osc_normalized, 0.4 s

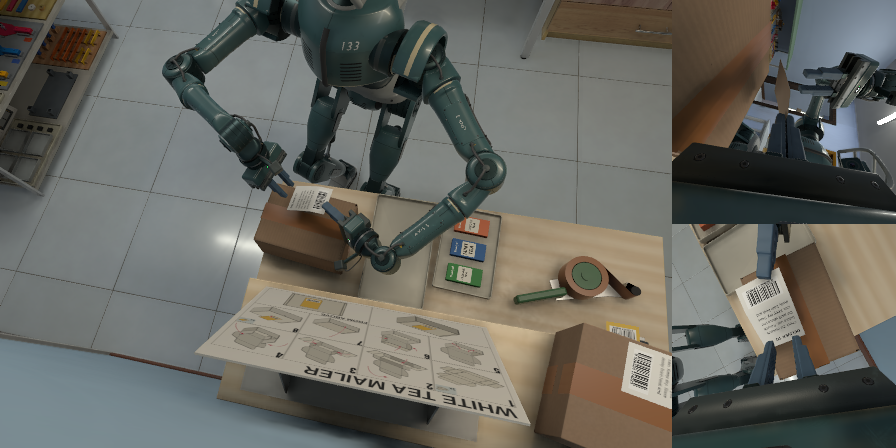R 454 56 213, -3 42 -91, 100 6 -1, 24. L 441 172 189, -27 -95 -13, -3 -12 99, 0. Base. Camera 777 483 1228, -28 -24 -93, -51 86 -7

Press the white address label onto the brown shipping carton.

[-0.020, 0.127, -0.210, -0.001, 0.002, -0.013, 0.57, 0.020, 0.061, -0.222, 0.000, 0.001, -0.063, 0.94, 0.000, 0.000, 0.000]
